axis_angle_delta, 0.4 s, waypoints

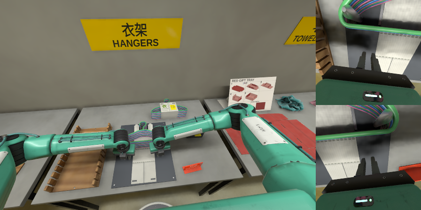R 443 -54 45, -1 -3 -100, 9 -100 3, 17. L 443 145 47, 0 4 -100, -9 -100 -4, 17. Base. Camera 139 -8 743, 73 -8 -68, -11 -99 0

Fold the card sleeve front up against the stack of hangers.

right position: 0.0 0.1 -3.7; rotation: 0.64 -0.76 -0.12 0.2
left position: -0.1 0.0 -3.8; rotation: -0.57 -0.82 0.00 0.2
base: 0.0 0.0 0.0
